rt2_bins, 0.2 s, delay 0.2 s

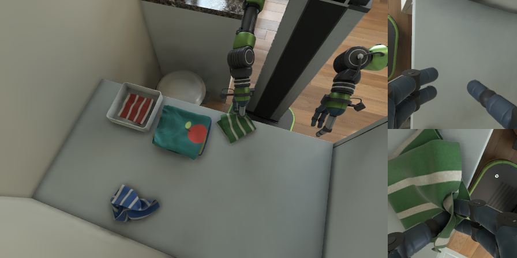R 292 -138 34, 21 12 -97, -83 -50 -24, 0, tips 0 -6 140, 12 7 144, -12 8 144. L 282 147 127, 42 7 -91, 89 14 42, 33, tips 0 25 146, 12 -24 147, -12 -25 147. Base. Camera 709 -109 831, -32 -20 -93, -43 90 -5

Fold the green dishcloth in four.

0 126 127 126 127 130 129 210 128 118 131 128 136 130 128 135 130 128 128 128 128 128 128 189 128 128 128 128 128 128 128 128 128 128 128 128
